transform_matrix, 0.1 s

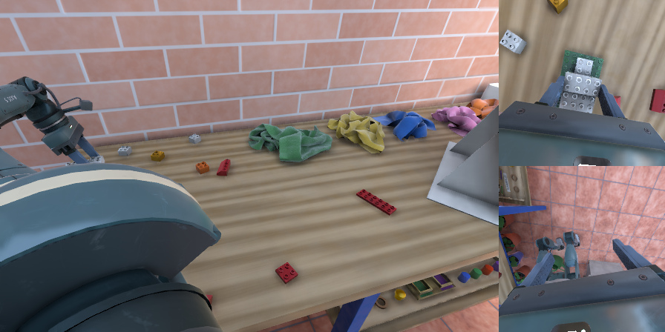R 330 -301 278, 0 0 -100, 0 -100 0, 110. L 62 779 74, 32 -11 -94, -28 -96 2, 62. Base. Head 54 34. Camera 81 71 445, 49 67 -57, 81 -59 0
right matrix: 1.000 -0.001 0.000 0.330 -0.001 -1.000 0.001 -0.301 0.000 -0.001 -1.000 0.278; gripper: 0.110
left matrix: 0.903 -0.284 0.322 0.062 -0.261 -0.959 -0.112 0.779 0.340 0.017 -0.940 0.074; gripper: 0.062
base: 0.000 0.000 0.000
head: 0.940 0.601

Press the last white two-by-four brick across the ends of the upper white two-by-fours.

left matrix: 0.904 -0.284 0.321 0.063 -0.261 -0.959 -0.111 0.779 0.339 0.016 -0.941 0.070; gripper: 0.052
